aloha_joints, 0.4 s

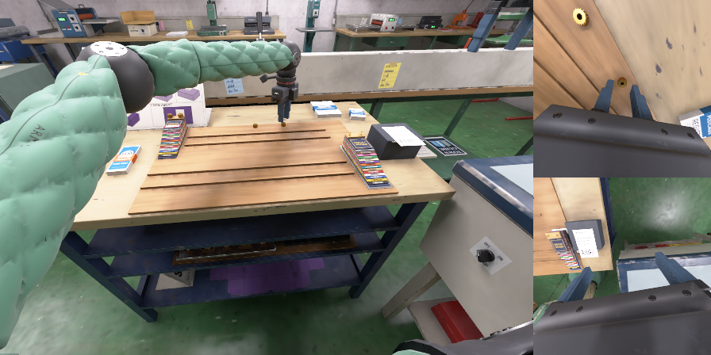R joints 1 113 14 92 114 -103 7, 599 -718 308, 0 0 -100, 0 -100 0, 110. L joints 103 -6 -103 56 108 -85 100, 879 -275 46, 0 0 -100, 63 -77 0, 30. Torso joints 472. Camera 143 -28 400, 74 -18 -65, -24 -97 0
[1.793, -0.111, -1.796, 0.982, 1.883, -1.484, 1.743, 0.28, 0.011, 1.969, 0.246, 1.601, 1.983, -1.790, 0.125, 1.00, 0.472]

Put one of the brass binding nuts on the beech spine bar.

[1.770, -0.111, -1.800, 0.984, 1.865, -1.469, 1.747, 0.28, 0.011, 1.969, 0.246, 1.601, 1.983, -1.790, 0.125, 1.00, 0.472]
